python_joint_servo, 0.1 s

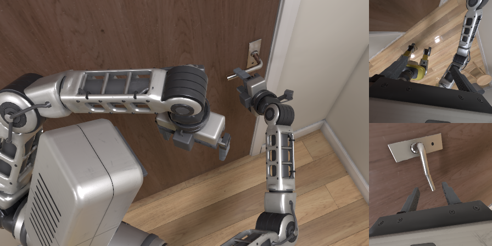R joints 46 28 -31 77 79 -51 55, 638 -122 1036, 57 70 -42, -30 -30 -91, 57. L joints 146 -13 -98 60 147 -99 75, 298 -135 1317, 0 0 -100, 0 -100 0, 110. Torso joints 475. Camera 62 -281 1988, 36 25 -90, 39 -91 -9
right.servo_j([0.797, 0.494, -0.545, 1.345, 1.375, -0.894, 0.951])
right.gripper.move(0.057)
left.servo_j([2.541, -0.235, -1.713, 1.051, 2.572, -1.735, 1.303])
left.gripper.move(0.110)
torso.move(0.475)

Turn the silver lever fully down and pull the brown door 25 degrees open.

right.servo_j([0.845, 0.391, -0.572, 1.194, 1.361, -0.856, 0.881])
right.gripper.move(0.031)
left.servo_j([2.542, -0.235, -1.713, 1.052, 2.572, -1.735, 1.304])
